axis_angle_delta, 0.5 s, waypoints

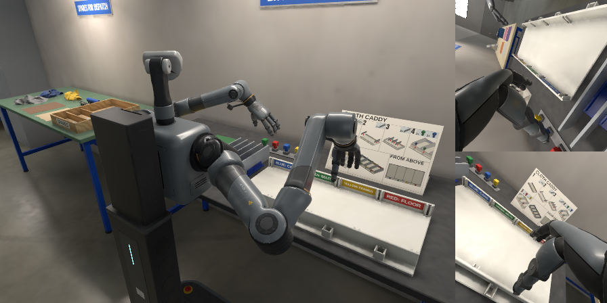R 341 -501 239, 0 0 -100, 100 0 0, 96, tips 17 -13 122, 29 106 123, 6 107 125, -18 107 121. L 594 -52 216, 44 -4 -89, 23 97 7, 96, tips 17 13 122, 29 -106 123, 6 -107 125, -18 -107 121. Base. Camera -557 -752 728, 70 57 -43, 61 -79 -4

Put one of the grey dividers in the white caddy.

right position: 0.0 0.0 0.0
left position: -4.1 2.8 -3.2; rotation: -0.02 0.91 0.41 29.4; thumb: 0.0 0.0 0.0; index: 0.0 0.0 0.0
